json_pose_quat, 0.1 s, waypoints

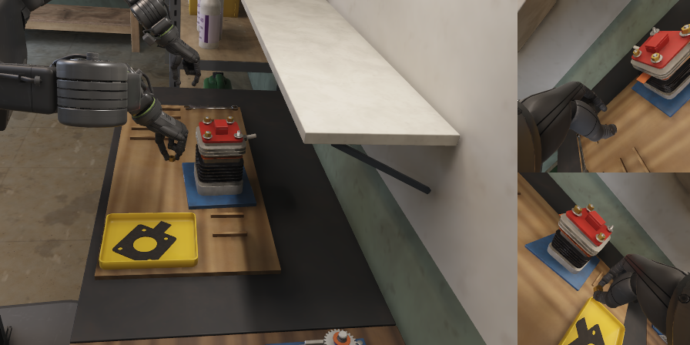R 443 -108 169, -1 0 -100, 100 4 -1, 2, tips 13 29 104, 14 51 106, 6 38 53, -8 36 47, -18 35 43. L 504 183 223, 0 0 -100, -99 15 0, 16, tips 13 -19 104, 13 -60 105, 6 -37 62, -8 -34 55, -18 -33 50. Base. Camera 370 -1063 751, 24 81 -54, 97 -22 10
{"right": {"position": [0.443, -0.108, 0.169], "rotation": [0.003, -0.692, -0.722, 0.001], "gripper": 0.002, "thumb": [0.013, 0.029, 0.104], "index": [0.014, 0.051, 0.106], "middle": [0.006, 0.038, 0.053], "ring": [-0.008, 0.036, 0.047], "little": [-0.018, 0.035, 0.043]}, "left": {"position": [0.504, 0.183, 0.223], "rotation": [0.001, 0.651, -0.759, 0.000], "gripper": 0.016, "thumb": [0.013, -0.019, 0.104], "index": [0.013, -0.060, 0.105], "middle": [0.006, -0.037, 0.062], "ring": [-0.008, -0.034, 0.055], "little": [-0.018, -0.033, 0.050]}, "base": [0.000, 0.000, 0.000]}

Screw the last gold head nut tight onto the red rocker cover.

{"right": {"position": [0.470, -0.099, 0.229], "rotation": [0.004, -0.690, -0.723, 0.002], "gripper": 0.000, "thumb": [0.014, 0.042, 0.100], "index": [0.015, 0.038, 0.101], "middle": [0.005, 0.038, 0.053], "ring": [-0.008, 0.035, 0.047], "little": [-0.018, 0.034, 0.044]}, "left": {"position": [0.504, 0.184, 0.224], "rotation": [0.001, 0.651, -0.759, 0.001], "middle": [0.006, -0.036, 0.062]}, "base": [0.000, 0.000, 0.001]}
